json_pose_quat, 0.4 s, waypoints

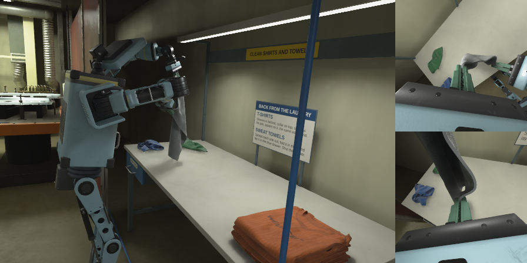R 470 53 1170, 66 41 -63, 53 -85 0, 3. L 550 136 1366, 39 -8 -92, -80 -53 -30, 3. Base. Camera -255 -1517 1404, 50 84 -20, 87 -50 6
{"right": {"position": [0.470, 0.053, 1.170], "rotation": [0.119, -0.868, -0.249, -0.412], "gripper": 0.003}, "left": {"position": [0.550, 0.136, 1.366], "rotation": [0.065, -0.852, 0.482, -0.195], "gripper": 0.003}, "base": [0.000, 0.000, 0.000]}

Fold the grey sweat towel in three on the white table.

{"right": {"position": [0.472, 0.006, 1.197], "rotation": [0.134, -0.862, -0.339, -0.353], "gripper": 0.000}, "left": {"position": [0.547, 0.136, 1.359], "rotation": [0.061, -0.814, 0.538, -0.213], "gripper": 0.002}}
